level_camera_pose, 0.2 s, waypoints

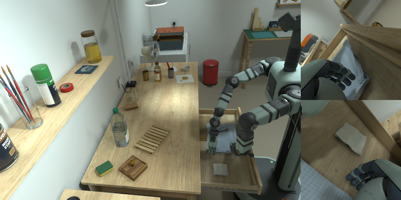R 316 1153 1074, 5 99 14, -35 15 -93, 44, tips 12 11 105, 18 67 106, 3 68 105, -11 68 103. L 451 1152 1047, 4 98 21, -17 21 -96, 45, tips 13 -11 104, 18 -68 105, 4 -68 105, -11 -68 102. Base. Camera 1858, -6 54 84, 99 10 0
R579788518505599514465515407044t500500500i500500500m500500500r500500500 L613788512504598521483521404045t500500500i500500500m500500500r500500500 B500500500

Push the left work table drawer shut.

R579788517504599512465512407044i500501500 L613788510504598518483518403044t500501500r500500501
